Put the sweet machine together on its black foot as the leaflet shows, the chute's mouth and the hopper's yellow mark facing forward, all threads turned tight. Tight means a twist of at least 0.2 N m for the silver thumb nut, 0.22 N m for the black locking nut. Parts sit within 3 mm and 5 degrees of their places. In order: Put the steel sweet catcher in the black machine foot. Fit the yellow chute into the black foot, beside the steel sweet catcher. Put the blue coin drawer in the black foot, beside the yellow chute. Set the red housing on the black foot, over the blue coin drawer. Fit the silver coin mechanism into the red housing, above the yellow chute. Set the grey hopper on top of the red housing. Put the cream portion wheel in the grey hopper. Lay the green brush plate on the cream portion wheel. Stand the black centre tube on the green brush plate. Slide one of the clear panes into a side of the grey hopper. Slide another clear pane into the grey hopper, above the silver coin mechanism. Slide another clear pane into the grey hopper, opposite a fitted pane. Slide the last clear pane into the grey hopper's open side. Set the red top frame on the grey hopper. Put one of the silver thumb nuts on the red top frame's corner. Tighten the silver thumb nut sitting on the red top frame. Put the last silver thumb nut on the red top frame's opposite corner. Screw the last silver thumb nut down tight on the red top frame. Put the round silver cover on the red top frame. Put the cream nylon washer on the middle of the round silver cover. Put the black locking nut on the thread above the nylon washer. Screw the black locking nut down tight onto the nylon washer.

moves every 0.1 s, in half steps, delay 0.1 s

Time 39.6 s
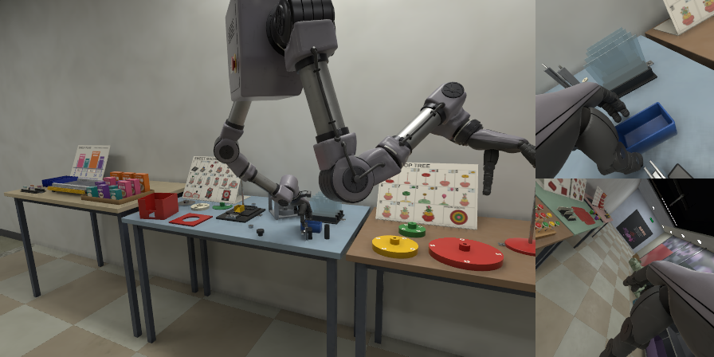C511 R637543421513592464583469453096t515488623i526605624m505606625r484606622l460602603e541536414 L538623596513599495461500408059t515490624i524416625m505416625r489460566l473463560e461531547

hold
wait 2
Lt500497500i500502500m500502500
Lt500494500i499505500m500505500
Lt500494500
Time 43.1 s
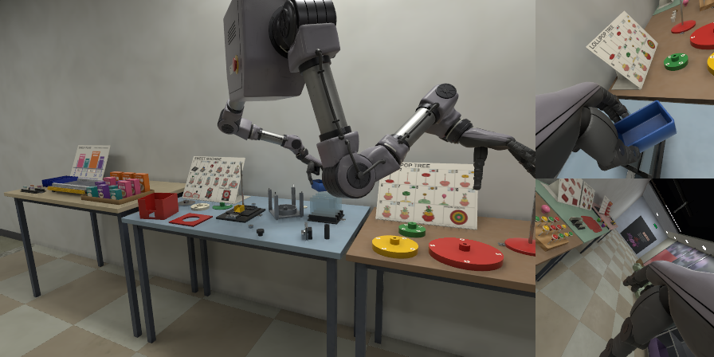C511 R640543444517592465587469461096t515488623i526605624m505606625r484606622l460602603e546536428 L549582632505599487405500468039t514481624i523427625m505427625r488457556l472461551e452505603

B505550568
B505554573
Lt505467490l500499500 B505555573
B505553571
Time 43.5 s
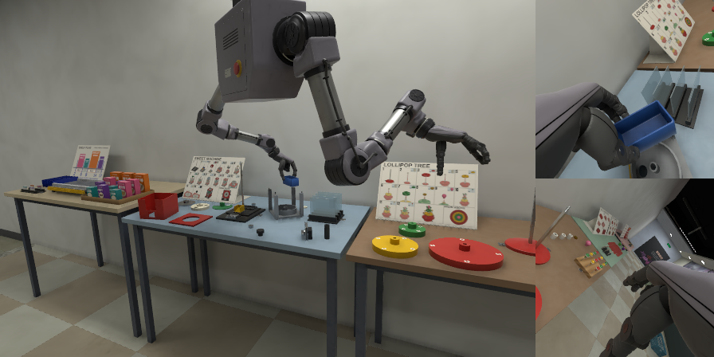C511 R641544496524592469593470480096t515488623i526605624m505606625r484606622l460602603e551536461 L512581661508599488414501449039t515481624i523427625m505427625r488457556l472460551e424505613

B505550568
B505543559
B504537551
B503528537
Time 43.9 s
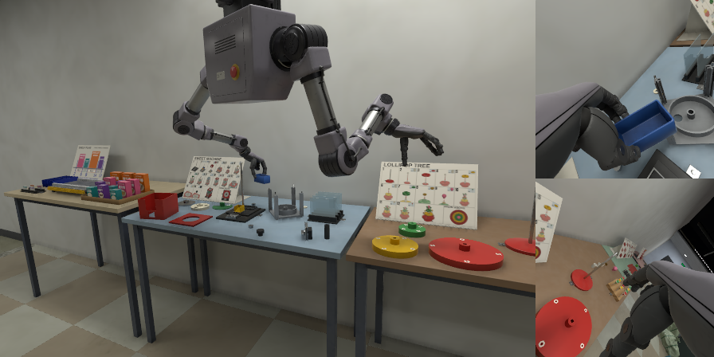C511 R631544544529592474595470499096t515488623i526605624m505606625r484606622l460602603e551536490 L473581681510599490425501434039t516481624i523427625m505427625r488457556l472460551e398505616

B502517522
hold
hold
hold
